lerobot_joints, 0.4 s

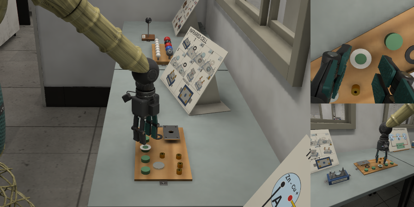R joints 145 11 19 106 -27 -45 76, 719 -138 69, 1 1 -100, 72 69 1, 43. Torso joints 468. Camera 681 -1275 728, 6 90 -43, 100 -5 2
{"j1.pos": 144.9, "j2.pos": 10.8, "j3.pos": 18.8, "j4.pos": 106.5, "j5.pos": -27.4, "j6.pos": -44.6, "j7.pos": 76.1, "grip.pos": 39, "t1.pos": 468.0}

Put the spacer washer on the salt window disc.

{"j1.pos": 144.7, "j2.pos": 10.8, "j3.pos": 18.5, "j4.pos": 106.5, "j5.pos": -27.5, "j6.pos": -44.5, "j7.pos": 76.0, "grip.pos": 39, "t1.pos": 468.0}
